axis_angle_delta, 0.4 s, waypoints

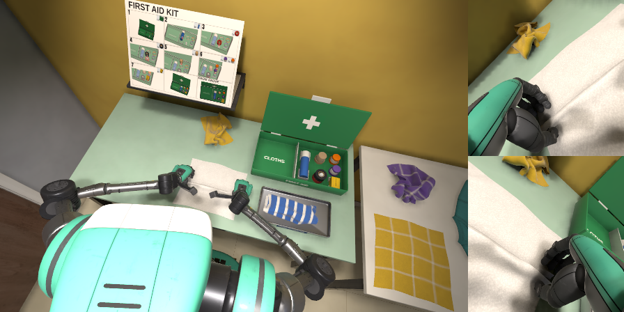R 421 -109 14, 1 1 -100, 100 1 1, 28, tips 16 28 123, 21 71 125, 4 71 124, -12 70 122, -27 72 110. L 424 126 14, 1 0 -100, -99 11 -1, 33, tips 15 -24 124, 21 -72 125, 4 -73 125, -13 -71 121, -28 -73 109. Base. Camera 53 -128 1019, 48 7 -87, 24 -97 5

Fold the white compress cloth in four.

right position: -0.1 -0.1 -0.5; rotation: -0.29 0.95 -0.10 0.5; gripper: 1.9; thumb: 0.0 0.4 0.0; index: 0.0 -0.4 0.0; middle: 0.0 -0.5 0.1; ring: 0.0 -0.5 0.0; little: 0.0 -0.4 0.0
left position: 0.1 0.1 -0.4; rotation: 0.57 0.25 0.79 0.1; gripper: 2.2; thumb: 0.1 -0.7 -0.1; index: 0.0 0.5 0.0; middle: 0.0 0.5 0.0; ring: 0.0 0.5 0.0; little: 0.0 0.6 0.0
base: 0.0 0.0 0.0
